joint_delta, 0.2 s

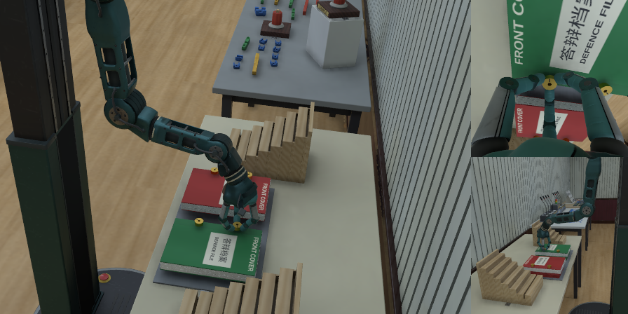R joints 4 -1 83 -13 -43 -159, 430 -44 822, 0 0 -100, -95 32 0, 19, tips 0 -17 151, 15 9 152, -16 9 152. Torso joints 832. Base. Camera 556 -1265 1900, -10 82 -57, 99 16 6

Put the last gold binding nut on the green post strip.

R473509488395462676485t500510496i490490494m509491495
